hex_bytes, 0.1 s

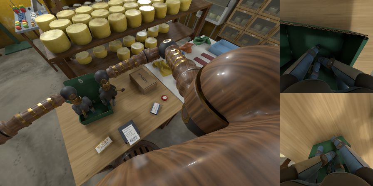R -230 737 403, -3 100 -2, -65 -4 -76, 0, tips 0 30 159, 32 6 190, -4 40 191, -27 -3 189. L -407 783 328, 1 100 1, -20 2 -98, 0, tips 0 -26 162, 33 -7 190, 0 -34 190, -32 -5 189. Base. Camera 814, 0 84 55, 100 0 0

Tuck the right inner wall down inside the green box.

8017F97EC79E8037BFFFF8008008008008008008008008007F07FE800800800800800800800FFF8007EC7F380D805804800800800800800800800800800
